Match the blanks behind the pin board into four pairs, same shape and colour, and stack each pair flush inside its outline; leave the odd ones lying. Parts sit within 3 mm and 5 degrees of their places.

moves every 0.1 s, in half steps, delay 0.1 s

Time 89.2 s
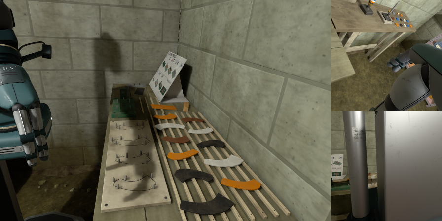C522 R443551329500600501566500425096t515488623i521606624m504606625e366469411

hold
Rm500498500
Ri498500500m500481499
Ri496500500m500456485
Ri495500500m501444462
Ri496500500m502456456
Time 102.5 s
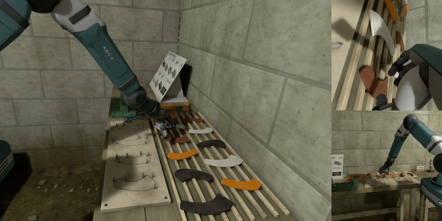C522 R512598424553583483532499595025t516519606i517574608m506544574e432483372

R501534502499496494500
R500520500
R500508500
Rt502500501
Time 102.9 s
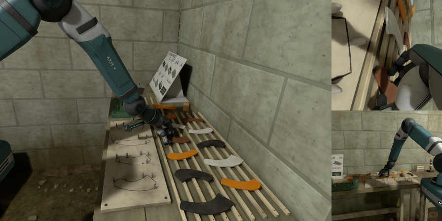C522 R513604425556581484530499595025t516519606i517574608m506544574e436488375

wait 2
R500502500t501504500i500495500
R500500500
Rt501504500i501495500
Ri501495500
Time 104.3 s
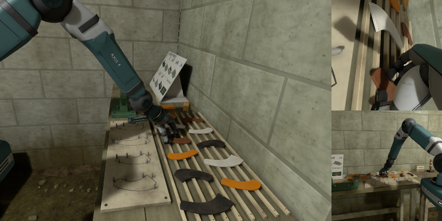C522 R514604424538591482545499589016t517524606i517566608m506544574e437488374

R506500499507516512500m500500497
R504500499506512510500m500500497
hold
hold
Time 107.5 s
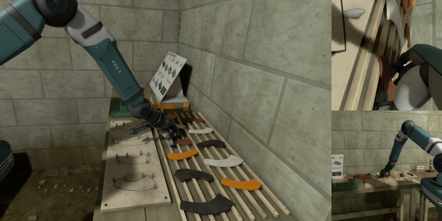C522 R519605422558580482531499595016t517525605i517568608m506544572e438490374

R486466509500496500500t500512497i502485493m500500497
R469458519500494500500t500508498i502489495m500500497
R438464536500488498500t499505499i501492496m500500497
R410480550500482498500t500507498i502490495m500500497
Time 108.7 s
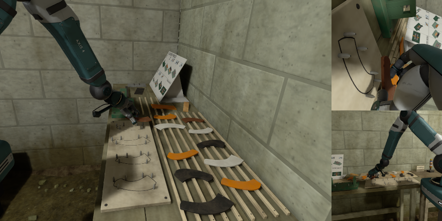C522 R474595448562578503497499600015t517526606i517567608m506545563e416477380

R473498516
R488500507500498500500
hold
R500500500500500500500
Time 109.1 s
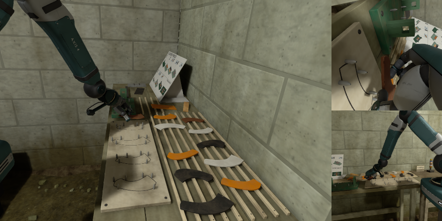C522 R467594452562578506492499600015t517526606i517567608m506545563e413477381

hold
R500500500
hold
R500500502
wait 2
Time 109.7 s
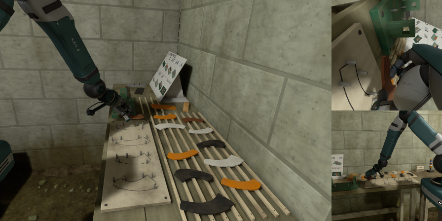C522 R467594452562578506492499600015t517526606i517567608m506545563e413477381

hold
B498500500
B491500500
B481500500
B470500500
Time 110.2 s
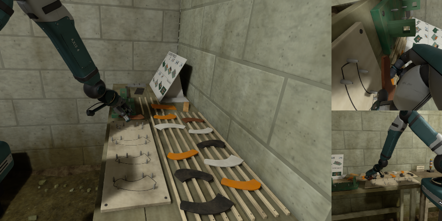C522 R468595451562578506491499600015t517526606i517567608m506545563e413477380

B461500500
B452500501
B444500501
B438500502
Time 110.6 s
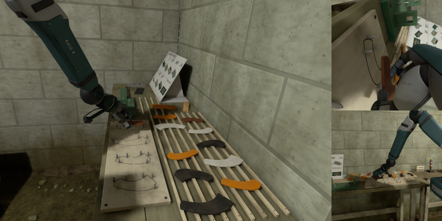C522 R471595434562578506491499600015t517526606i517567608m506545563e416477365

B434500502
B431500502
B428500502
Rt500513496i504483490 B428500502
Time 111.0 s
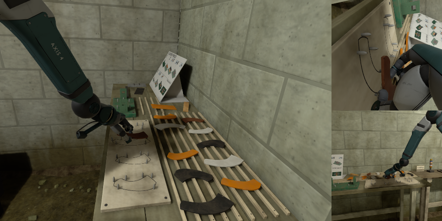C522 R476594407562578506491499600015t517526606i517567608m506545563e422477339

R500500500 B430500502
B433500502
B437500501
Rt500511497i501485491 B443500501
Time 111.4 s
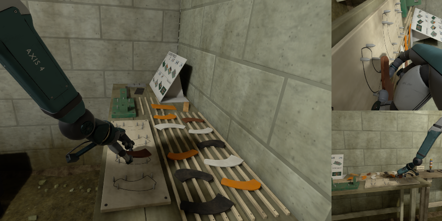C522 R481595379562578507490499600015t517526606i520567608m506545563e428477311

Rt500507499i500488494 B451500501
Rt500504500i499491495 B459500501
Rt500504499 B468500501
B478500501
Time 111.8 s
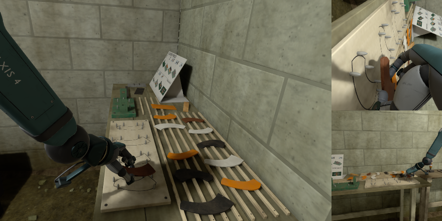C522 R485594360562578507490499600016t517525607i518567608m506545563e432477290

B489500501
hold
hold
hold
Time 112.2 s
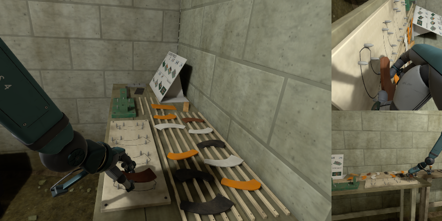C522 R486594356562578507490499599016t517525607i517567608m506545563e433477284

hold
R497500514502498500500
R494502534
R490502551503496503500
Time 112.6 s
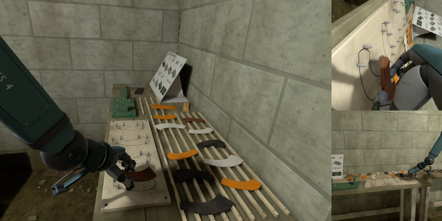C522 R486595358562578508489498599016t517525607i517567608m506545563e433477285

R486502567505496505500
R482502582505496505500
R482502592507494506500
R482502584t500506498i502490495
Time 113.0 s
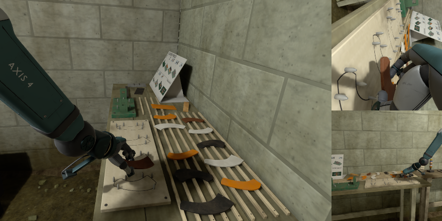C522 R483595373559580512486495599016t517525607i517567608m506545563e433481290

R483502570505496503500t500508497i502489494
R487500553505498503500t500510496i502487493
R489502538503498503500t499506498i501491495
R493500521
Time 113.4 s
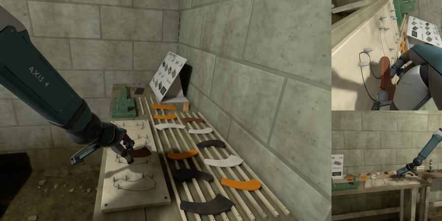C522 R480596386556581516485492598016t517525607i517567608m506545563e432487297

hold
hold
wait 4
R498498500
hold
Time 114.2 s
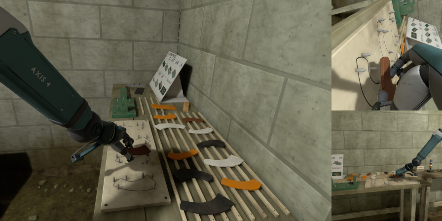C522 R480596388556581516484491598016t516525607i517567608m506545563e432488298

hold
hold
R502516500502500500500
R502530500
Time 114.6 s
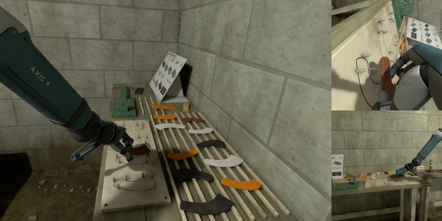C522 R479596388556581516484491598016t516525607i517567608m506545563e432488298

R502534500
R500526500
R498520500
R500516500
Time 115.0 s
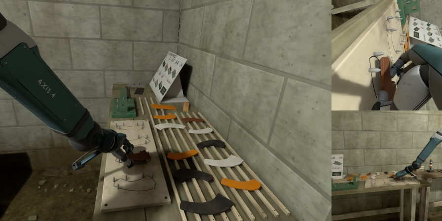C522 R480602388556581517484491598016t516525607i517567608m506545563e433491301

hold
Rt501506498i502490495
R500504500t501507498i502489494
Rt502509498i503487494
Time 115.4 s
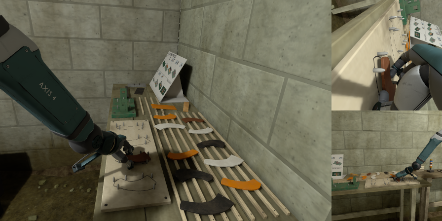C522 R480603388556581517484491598016t515525606i517568608m506545563e434492301

Rt501507498i502489495
Rt500502500i500496499
Rt500499500i499501500
Rt499496501i499503500
